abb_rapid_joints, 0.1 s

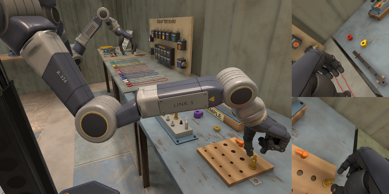R joints 35 40 -15 59 19 -62 -15, 598 -425 77, 1 0 -100, 99 -14 1, 13, tips 15 27 125, 15 67 126, 6 43 74, -10 41 65, -22 39 59. L joints 70 46 -49 109 51 -96 -5, 439 346 251, 0 0 -100, -98 18 0, 39, tips 15 -20 124, 21 -75 125, 4 -74 125, -12 -75 122, -27 -77 109. Torso joints 636. Base. Camera 204 -688 425, 28 87 -41, 94 -33 -5
T_ROB_R: MoveAbsJ [35.2,40.0,-15.3,59.1,19.0,-62.5,-15.5], vmax, fine, tool0;
T_ROB_R: g_MoveTo 12.6;
T_ROB_R: Set_thumb [15.2,27.4,124.6];
T_ROB_R: Set_index [15.0,66.9,125.5];
T_ROB_R: Set_middle [6.3,43.3,73.9];
T_ROB_R: Set_ring [-9.7,40.7,65.5];
T_ROB_R: Set_little [-21.7,39.3,59.0];
T_ROB_L: MoveAbsJ [70.3,46.1,-48.7,109.1,50.9,-96.4,-4.6], vmax, fine, tool0;
T_ROB_L: g_MoveTo 39.3;
T_ROB_L: Set_thumb [14.6,-19.9,124.4];
T_ROB_L: Set_index [20.9,-74.5,125.0];
T_ROB_L: Set_middle [4.1,-74.0,125.1];
T_ROB_L: Set_ring [-12.4,-75.1,121.7];
T_ROB_L: Set_little [-27.3,-77.4,109.4];
Set_torso [635.9];
Set_base [0.0,0.0,0.0];

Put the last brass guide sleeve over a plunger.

T_ROB_R: MoveAbsJ [35.1,39.8,-15.4,59.1,18.9,-62.3,-15.4], vmax, fine, tool0;
T_ROB_R: g_MoveTo 12.9;
T_ROB_R: Set_thumb [15.4,27.3,124.6];
T_ROB_R: Set_index [14.8,66.4,125.5];
T_ROB_R: Set_middle [6.2,43.4,74.1];
T_ROB_R: Set_little [-21.6,39.3,59.1];
T_ROB_L: Set_thumb [15.0,-20.2,124.3];
T_ROB_L: Set_index [20.9,-74.6,125.0];
T_ROB_L: Set_middle [4.1,-74.2,125.1];
T_ROB_L: Set_little [-27.2,-77.8,109.4];
